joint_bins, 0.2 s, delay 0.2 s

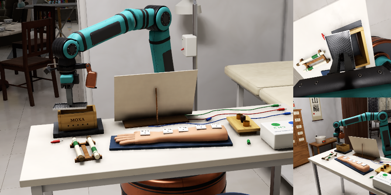R joints 31 4 97 0 79 -136, 605 -324 147, 1 0 -100, -97 -26 -1, 13. Camera 2256 375 698, -93 -21 -30, -21 98 -3

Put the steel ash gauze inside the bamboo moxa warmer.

129 127 131 128 126 126 0
